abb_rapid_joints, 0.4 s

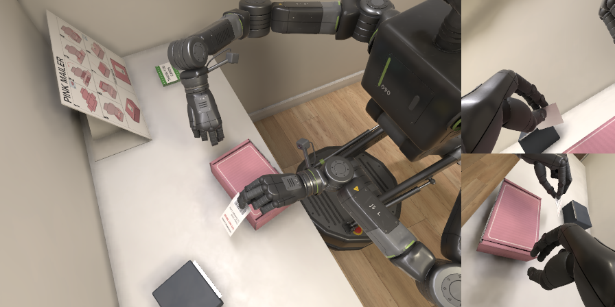R joints 98 32 -72 70 108 -82 -46, 589 -129 135, -1 -3 -100, 11 99 -4, 17, tips 15 31 124, 23 62 125, 6 62 126, -10 40 66, -22 39 60. L joints 74 38 -78 120 -20 -73 84, 598 84 141, 82 -8 -57, -57 5 -82, 0, tips 15 -40 123, 24 -50 125, 7 -52 124, -10 -43 56, -22 -42 51. Torso joints 183. Base. Camera 696 302 781, -16 -48 -86, -92 40 -5
T_ROB_R: MoveAbsJ [98.2,32.4,-72.0,69.5,108.3,-81.7,-46.1], vmax, fine, tool0;
T_ROB_R: g_MoveTo 16.7;
T_ROB_R: Set_thumb [14.9,30.8,124.3];
T_ROB_R: Set_index [23.4,62.5,125.3];
T_ROB_R: Set_middle [5.9,62.4,125.5];
T_ROB_R: Set_ring [-10.3,40.1,66.3];
T_ROB_R: Set_little [-21.7,39.2,59.9];
T_ROB_L: MoveAbsJ [74.0,38.5,-78.1,120.4,-19.7,-73.4,84.3], vmax, fine, tool0;
T_ROB_L: g_MoveTo 0.0;
T_ROB_L: Set_thumb [14.9,-39.7,123.2];
T_ROB_L: Set_index [23.7,-50.1,124.7];
T_ROB_L: Set_middle [6.6,-52.2,124.4];
T_ROB_L: Set_ring [-10.1,-43.0,55.9];
T_ROB_L: Set_little [-21.7,-42.0,50.9];
Set_torso [183.3];
Set_base [0.0,0.0,0.0];

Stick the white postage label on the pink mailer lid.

T_ROB_R: MoveAbsJ [98.2,32.4,-72.0,69.5,108.4,-81.6,-46.2], vmax, fine, tool0;
T_ROB_R: g_MoveTo 16.3;
T_ROB_R: Set_thumb [15.3,30.4,124.8];
T_ROB_R: Set_index [23.5,62.7,125.4];
T_ROB_R: Set_middle [6.3,63.0,125.3];
T_ROB_R: Set_ring [-9.7,40.1,66.3];
T_ROB_R: Set_little [-21.4,39.1,60.1];
T_ROB_L: MoveAbsJ [71.8,26.0,-82.1,123.8,-26.8,-86.0,80.8], vmax, fine, tool0;
T_ROB_L: Set_thumb [15.8,-46.8,120.3];
T_ROB_L: Set_index [22.1,-45.3,122.6];
T_ROB_L: Set_middle [6.0,-49.0,123.0];
T_ROB_L: Set_ring [-10.2,-43.3,55.6];
T_ROB_L: Set_little [-21.0,-41.5,50.9];
